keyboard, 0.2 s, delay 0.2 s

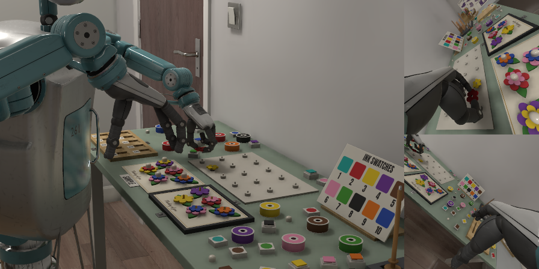R -98 301 993, 0 100 0, 91 0 41, 96, tips 15 -12 123, 21 106 124, 4 106 125. L 0 518 1674, 1 100 0, -75 1 66, 13, tips 17 -26 106, 17 -65 108, 6 -43 71. Base. Camera 564, 0 27 96, 100 0 0

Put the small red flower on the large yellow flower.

L> a7 r3 s48 e8 x1
